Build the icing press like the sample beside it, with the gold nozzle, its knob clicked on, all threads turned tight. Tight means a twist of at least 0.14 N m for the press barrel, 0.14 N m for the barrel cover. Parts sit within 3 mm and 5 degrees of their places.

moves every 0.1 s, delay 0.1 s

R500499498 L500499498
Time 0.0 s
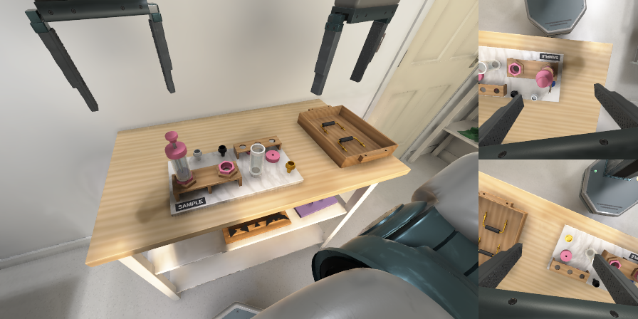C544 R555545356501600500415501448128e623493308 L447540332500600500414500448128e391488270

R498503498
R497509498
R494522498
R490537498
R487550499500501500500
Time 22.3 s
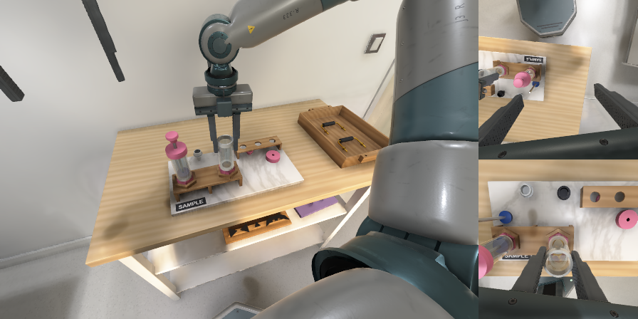C544 R488586347500600500600500506044e567488345 L430530322500600500414500448128e380486257

R499499498500571500500e486479486
R499499499500558500500
R499499499500536500500e494494497
hold
hold
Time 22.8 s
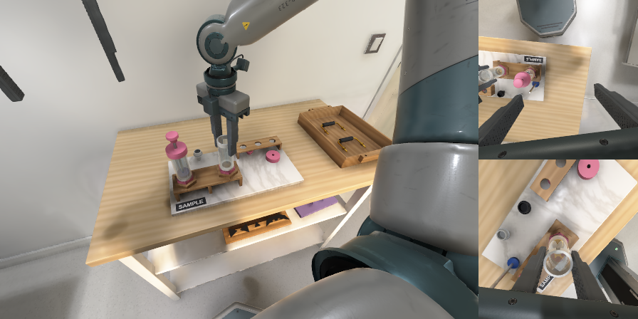C544 R488587347501600500572500430044e563479340 L430530322500600500414500448128e380486257

hold
R500499499500500501500
hold
R500499498500500501513
hold
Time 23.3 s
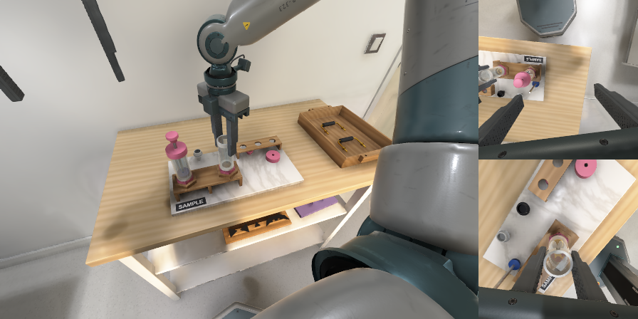C544 R488587347500600500571500430055e563480340 L430530322500600500414500448128e380486257

R500499498500500500500
R500499499
R500499499500496500500
R500499499500477500500e505515511
R500499499500455500500
R500499499500438500500e511528520
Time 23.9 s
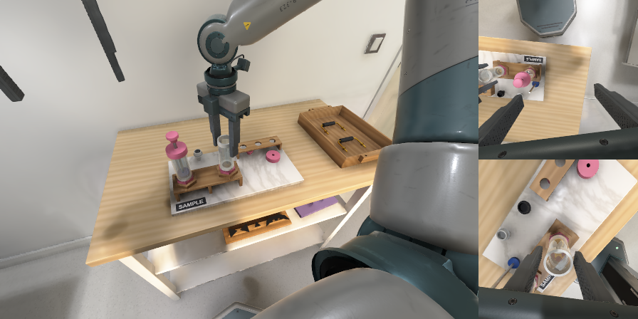C544 R488586347500600500580500440057e565483342 L430530322500600500414500448128e380486257

R500499499501431500500
R500499498501430500500e508526518
R500499498501429500500
R500499498500429500500e506525515
R500500499500429500500
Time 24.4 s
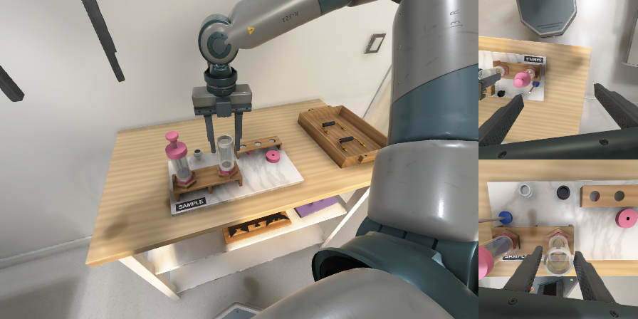C544 R488586347500600501597500526057e568491348 L430530322500600500414500448128e380486257

R500500499500430500500e504523513
R500499499500430500500
R500499498500429500500e502521511
R500499499500429500500
R500499499500429500500e501520510
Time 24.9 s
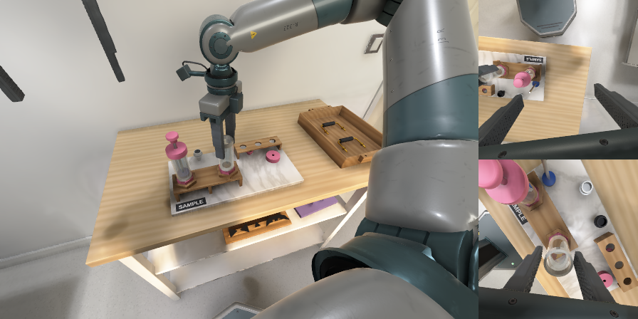C544 R488587347500600500516500599057e571501353 L430530322500600500414500448128e380486257

R500499499500430500500
R500499498500429500500e500518509
R500499498500429500500
R500499498501429500500e499519508
R500499498501430500500
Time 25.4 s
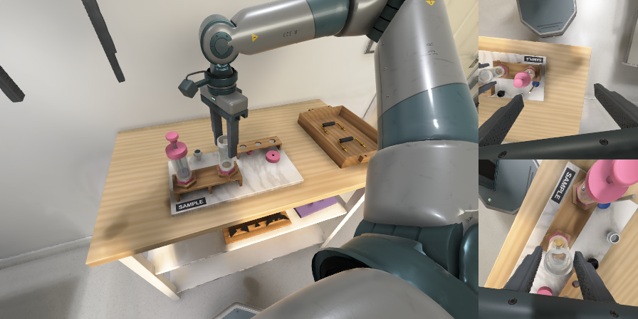C544 R488587347500600500423500564057e572508356 L430530322500600500414500448128e380486257

R500500499500430500500
R500499499500433499500e498514506
R500499499500452499500
R499499498500474500500
hold
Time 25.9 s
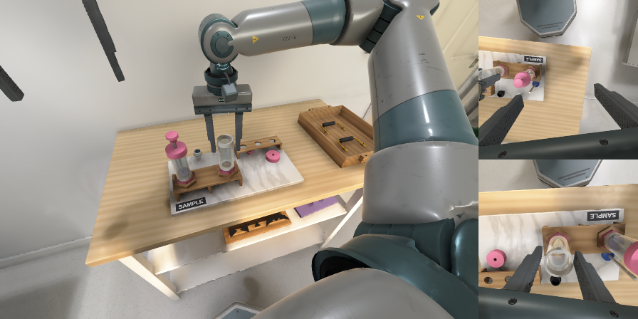C544 R488586347500600500402500479057e572513358 L430530322500600500414500448128e380486257

R500499498500498500484
hold
hold
R500499499
R500499499500504500497
R500499499500524500500
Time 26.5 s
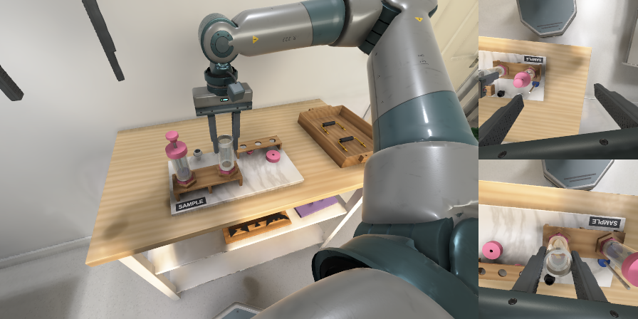C544 R488586347500600500403500475044e572513358 L430530322500600500414500448128e380486257

R500499499500546500500
R500499499500562500500
R500499499500568499500
R500500498500570499500e495483494
R500500498500571499500
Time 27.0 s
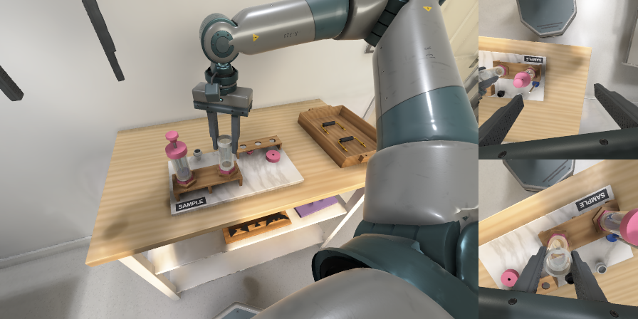C544 R488586347500600500411500545044e572506355 L430530322500600500414500448128e380486257

R500499498500571500500e496487495
R500499498500571500500
R500499498500571500500e495485494
R500499498500571500500
R500499498499571500500e494484492
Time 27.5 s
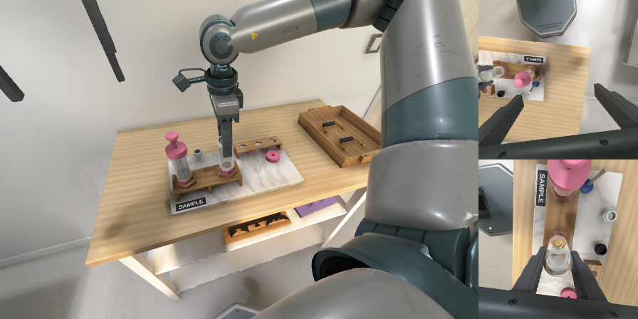C544 R487587347500600501494499600044e570499352 L430530322500600500414500448128e380486257

R500499498499571500500
R500499498499571500500e493483491
R500499498500571500500
R500499498500571500500e491481490
R500499498500571500500
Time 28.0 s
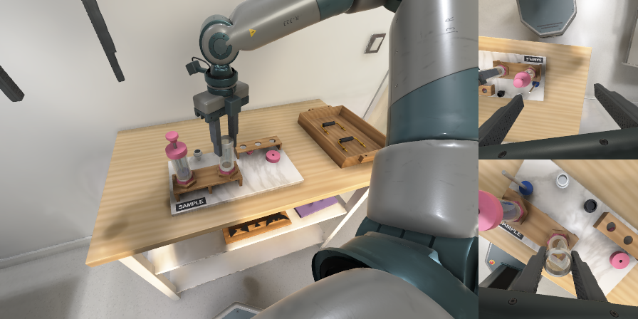C544 R488587347500600501584500555044e568490347 L430530322500600500414500448128e380486257

R499499498499571500500
R499499498499571500500e487478486
R499499499499571500500
R499499499500567500500e488483488
R499499499500548500505
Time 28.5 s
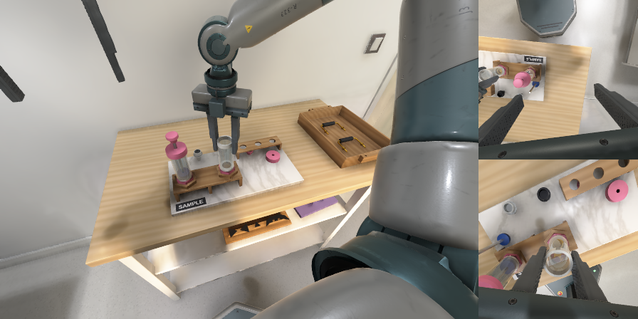C544 R488587347500600500594500466044e565483342 L430530322500600500414500448128e380486257

R499499498500527500500
R500499499
hold
hold
hold
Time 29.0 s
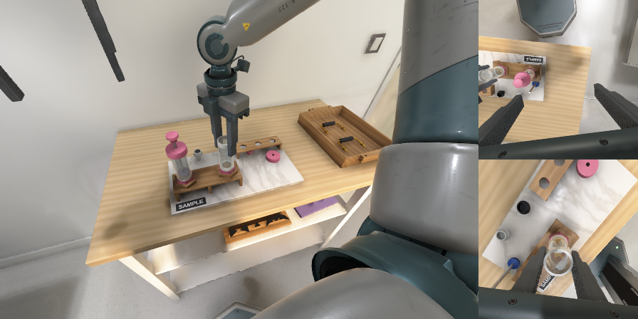C544 R488587347500600500572500431044e563479340 L430530322500600500414500448128e380486257

hold
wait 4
R501499499501502500517 L500504502500499500500
R501498499 L500511508500497500500
R500494499e502503502 L501523517500492500500
R500486499e507506504 L502533525500487500500
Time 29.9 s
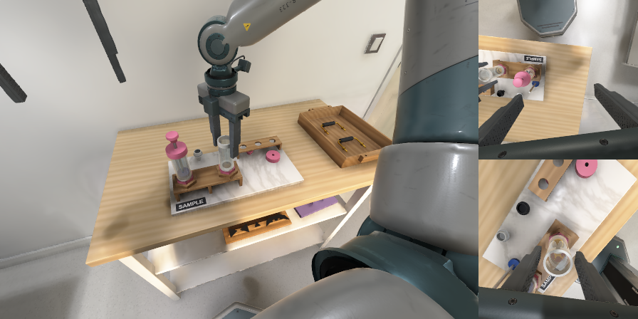C544 R488587347500600500571500430061e563479340 L430532323500600500415500447128e381487259

R500474499500500500500e514510505 L504541531500482500500
R502462500e520513506 L507545533501479500475
R508456503500497500500e526518508 L509544531501477500500
R516457507500494500500e530518506 L511543528501476500460
R528465515500489500500e536519503 L514542526501476500463
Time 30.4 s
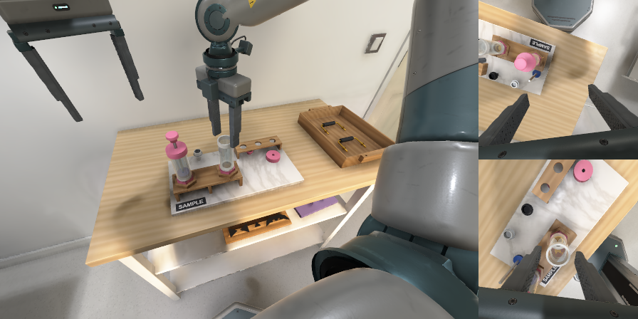C544 R489574348500600501572500431061e573485341 L433550336500600499434500425088e385494268

R538475521500484500500e540520500 L517543524501476500460
R545483525500481500500e542523499 L523544521501476500460
R547488526500479499500e541525499 L527545519501476500482
R546491525500478499500 L529546516501478500500
R544491524500477499500 L526544513501482500500
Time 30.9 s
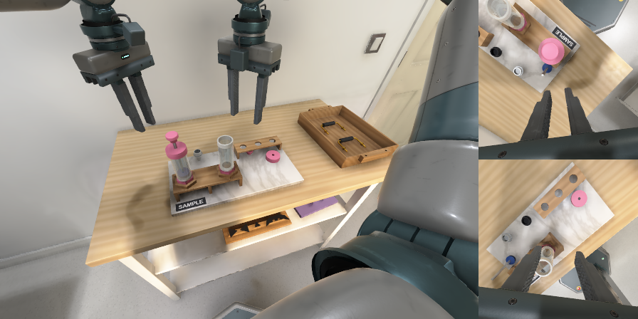C544 R506565358500600500587500451061e591494340 L441569347500600500464500407024e392500279

R542491523500477499500 L519536509501488500500
R541491524501477500500 L511526504500493500500
R542491524501477500500e527524496 L505514501
R543491524501477500500e526525496
R546490526501477499500e523524496
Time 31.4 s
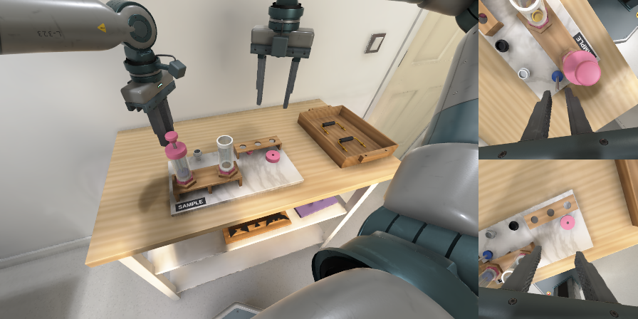C544 R524561368499600500599501483061e605504338 L448582350500600500478499402024e396505283

R547490527501478499500e521522495 Le501499500
R547490526500481499500e519520495
R543491524500484499500
R534493518500489499500
R523495512501493499500
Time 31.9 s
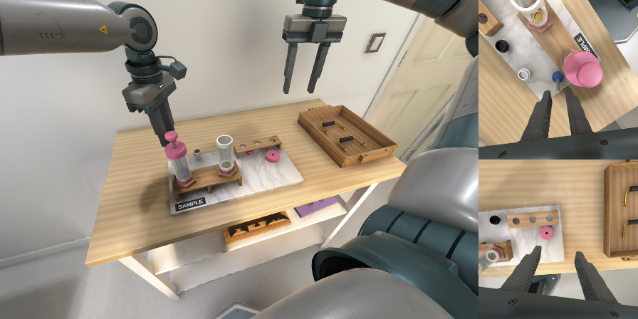C544 R543558380499600499599501512061e613512335 L448582350500600500478500402024e395505283

R512497506
hold
hold
hold
hold
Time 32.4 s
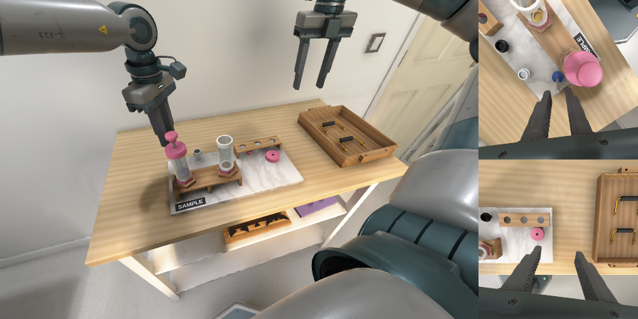C544 R547557383500600500599500516061e614513335 L448582350500600500478500402024e395505283

hold
R499498498
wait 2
R499498498 L500508498
L500518499
R499499498 L500526499
L500527499
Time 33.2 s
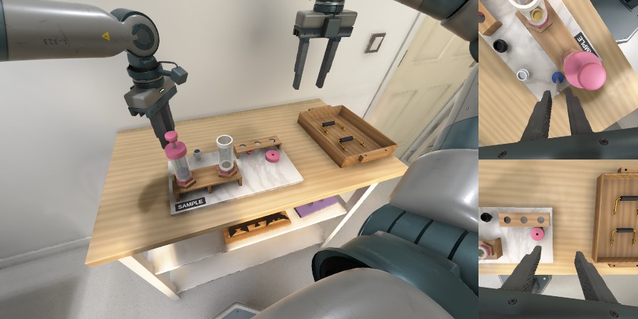C544 R547557383500600500599500516061e614513335 L448586350500600500478500402024e395506284

L500522499e499510504
L500517498
L500510498
hold
hold
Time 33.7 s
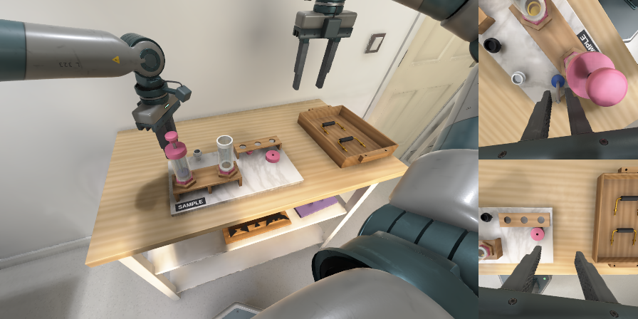C544 R547557383500600500599500516061e614513335 L448594350500600500478500402024e395510285

hold
L499499498501500500476
hold
hold
hold
L500497499
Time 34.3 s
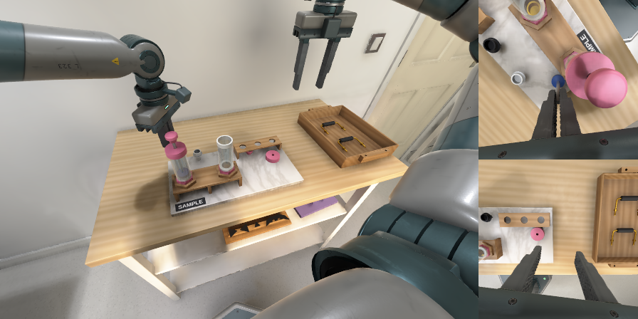C544 R547557383500600500599500516061e614513335 L448594350500600500478500402006e394510285

L500493499
L500485499
L500472499500498500500
L500458498500495499500
L500446498500486499500
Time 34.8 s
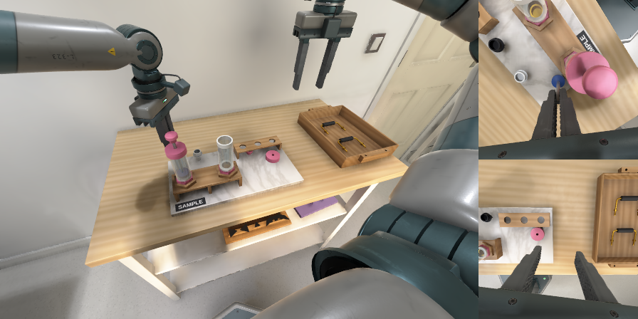C544 R547557383500600500599500516061e614513335 L448587350500600500480500402006e395506284

L500438498500477500500e515468490
L504436500500467500500e522464490
L509437502500461500500e529464492
L515444504500459500500
L521453507500460500500
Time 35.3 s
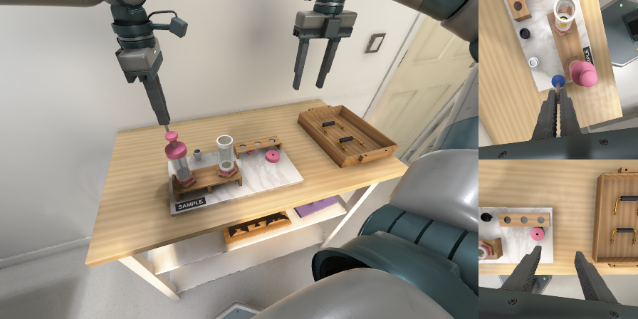C544 R547557383500600500599500516061e614513335 L450561351500600500526500403006e403492279

L528466510500461500500
L535475511500461500500
L545482508500459500500
L552484502500456500500
L556486492501457500500e550484499
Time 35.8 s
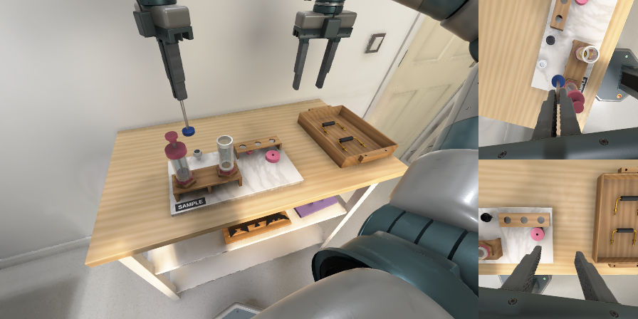C544 R547557383500600500599500516061e614513335 L466550355500600499576499435006e422486282

L555487482501460500500
L547490477501467500500
L538495477500475499500
L524502483500485499500
L514507489500492499500
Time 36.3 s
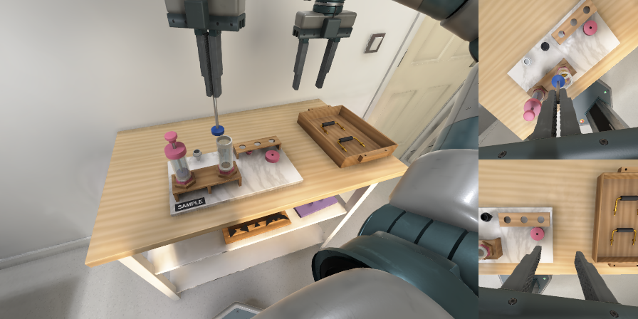C544 R547557383500600500599500516061e613513335 L485547348500600500597500475006e435478278

L506506494
hold
L501500498500499500500
hold
hold
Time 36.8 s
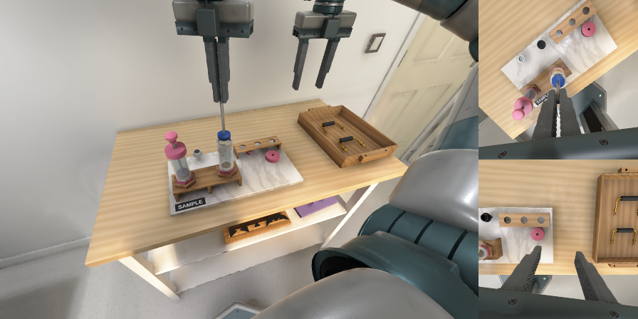C544 R547557383500600500599500516061e614513335 L487549347501600500598499479006e436478278

hold
L499504498
L499509497
L499515497
L499520497
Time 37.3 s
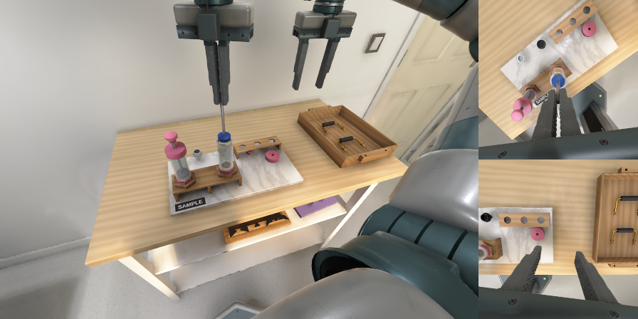C544 R547557383500600500599500516061e613513335 L487551347500600500598500479006e436478278

L500527498
L500533498
L500538498e500512510
L500539498
L500537498
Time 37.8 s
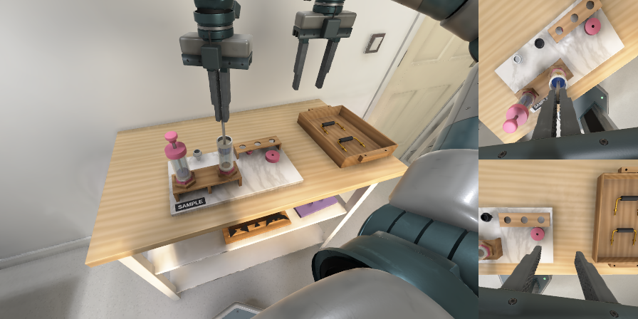C544 R547557383500600500599500516061e614513335 L487564347501600500598500479006e434481281

L500534498
L499530498
L499525498
L500516498
hold
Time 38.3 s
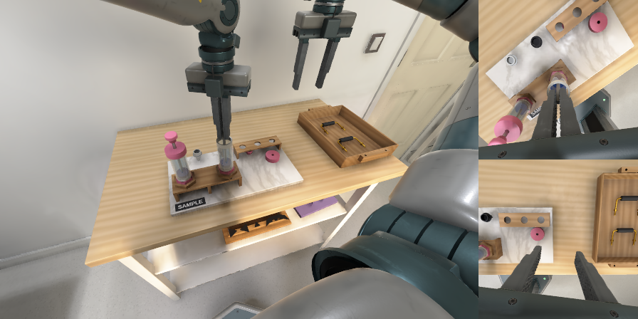C544 R547557383500600500599500516061e613513335 L487576347501600500598499479006e433485283

hold
hold
hold
R498503498500495500500 L499502498
R496509497500489500500 L499500498500500500518
R492519495500476500500 L499499498
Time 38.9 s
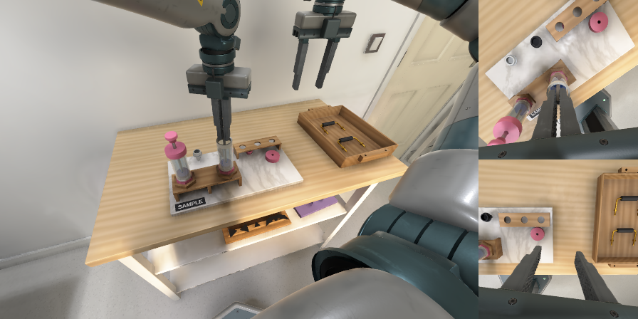C544 R547558383500600500598500518061e613513335 L487576347500600500598500479012e433485284

R489527494500464500500 L500496499
R487532492500452500500e500515507 L500491498
R487533492500446500500e500518508 L500485498
R488532492500442501500 L499473498
R488531493500441501500 L498462498
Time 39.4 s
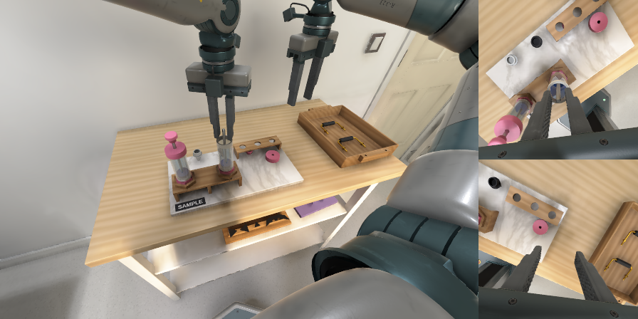C544 R543568381501600500576500565061e614517337 L487574347500600500598500479024e434484283

R489529493500440501500 L492457494
R489528493501440500503e498511506 L485460489
R489527493501440500500e498513507 L472471481e479482481
R488527493500440500500 L461481475e469482477
R489527494500440500500 L452491470e459484474
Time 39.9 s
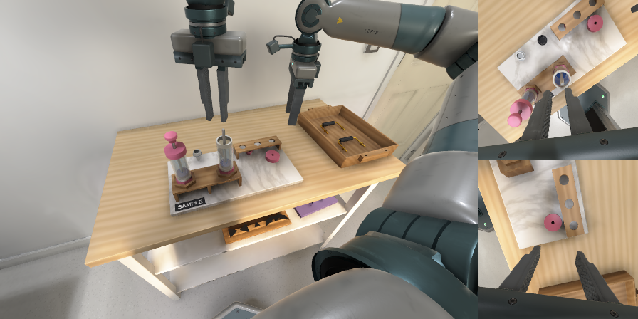C544 R537583378501600500490500599064e613524340 L481558343500600501598500479024e427476275

R489528494500440501505e496502504 L447495467e454487472
R489528494500440501500e495501504 L445497465e451489470
R489529493500440500500e494500505 L444498464e452491468
R489531493500440500500e491499507 L444498464
R489533493501441500500e490498507 L443499464
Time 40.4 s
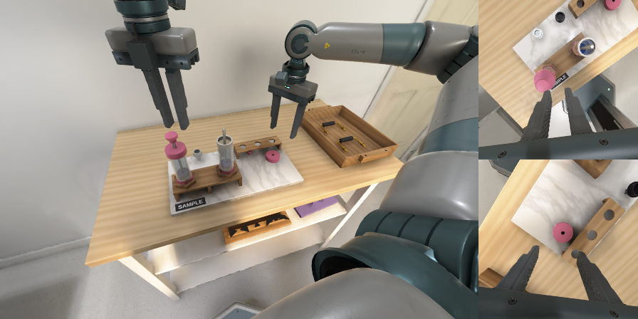C544 R533595376500600500416500555069e611525342 L459556330501600501598500479024e406470260

R489535494501444500500e489495507 L444498464
R489534493500450500500e489497508 L444498465
R492529495500464500500e488498508 L448498467
R495521496500478500500e491499506 L454498470
R498512498500489500500e496499503 L465499477
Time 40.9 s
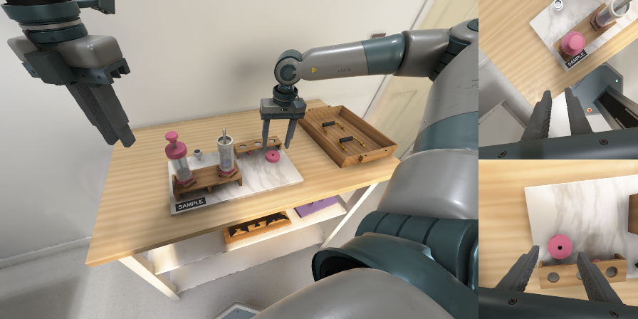C544 R529609374500600500401500489069e607523345 L438556317501600501598499479024e391470247

Re497499502 L476499483
hold
L494499495
hold
hold
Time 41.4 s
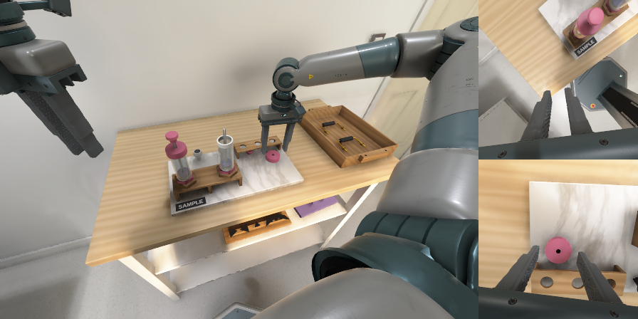C544 R529612374500600500402500480069e606523345 L428556311501600500598500479024e384471239

hold
R499508498e495498503
R499518498e492495504
R499523498e492496505
R499520499
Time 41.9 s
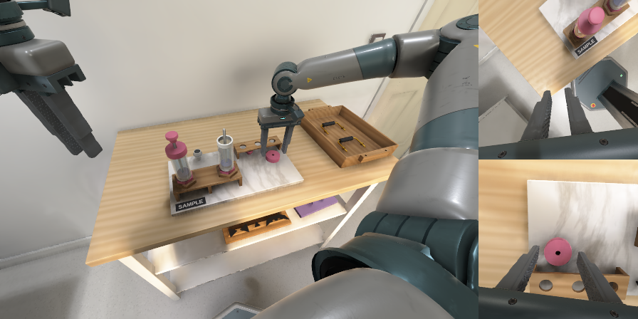C544 R529617374500600500402500480069e604522346 L427556311500600500598500479024e384471239

R500512499
R500506499
hold
hold
hold
R500498499501500500482
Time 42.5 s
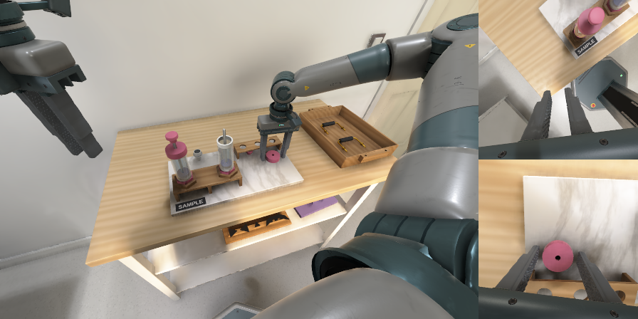C544 R528621374500600500402500480069e604523347 L427556311500600500598500479024e384471239

hold
hold
hold
R499495498
R499489498500500500496
R499477498
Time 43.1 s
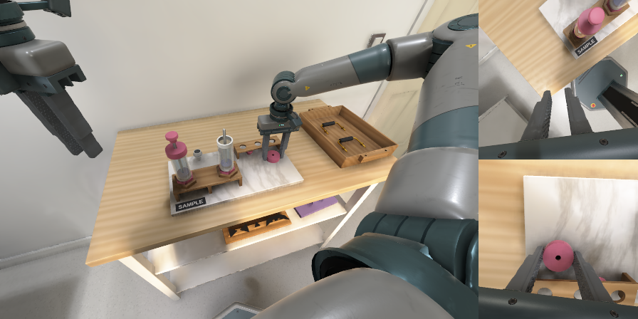C544 R529620374500600500402500480054e604522347 L427556311500600500598500479024e384471239

R500462498500499500500
R500448498500496500500
R498438497500492500500
R495434495499488500500e501479491
R489434492499485500500e494477494
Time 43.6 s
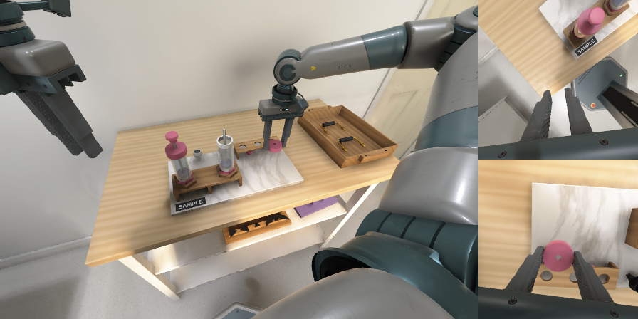C544 R528602374500600501403500474054e606515342 L427556311500600500598500479024e384471239

R482438487499482499500e487473497
R475444482500481499500e480470499
R467451477500480499500e474468502
R459457472500479500500e468468503
R453462468500479500500e462468505
